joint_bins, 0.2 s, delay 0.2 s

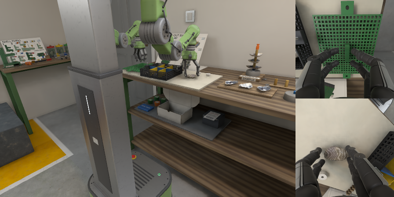R joints -11 -1 44 65 129 141 13, 502 -97 847, -5 6 -100, -56 82 7, 60, tips 18 -66 146, 18 10 156, -18 14 157, -18 -64 147. L joints 21 1 54 54 55 -141 -58, 514 363 890, 0 0 -100, 4 100 0, 30, tips 18 23 146, 18 -23 146, -18 -23 146, -18 23 147. Torso joints 721. Base. Camera -502 -716 1180, 65 65 -40, 69 -72 -6

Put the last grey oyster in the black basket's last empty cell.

129 129 127 127 128 127 127 121 128 128 128 128 128 128 128 128 128 128 128 128 128 128 128 128 128 128 128 61 128 128 128 128 128 128 128 128 128 128 128 128 128 128 128 128
